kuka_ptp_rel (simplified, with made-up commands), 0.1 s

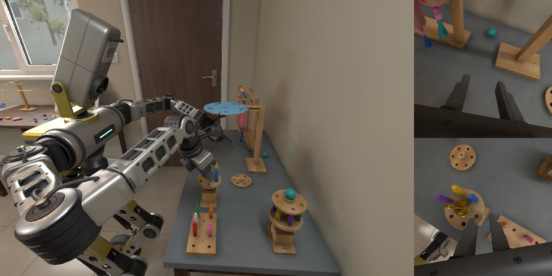R joints 96 40 -80 106 -92 78 24, 478 -82 149, 31 30 -90, 69 -72 -1, 21. L joints 86 62 -91 111 -135 65 68, 558 289 78, 72 9 -69, 13 -99 0, 42. Torso joints 235. Base. Camera 527 -586 513, -9 90 -42, 100 9 -1

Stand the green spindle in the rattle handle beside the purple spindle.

R: PTP_REL {A1 0.02, A2 0.65, A3 -0.53, A4 1.91, A5 -1.80, A6 0.48, A7 5.26}
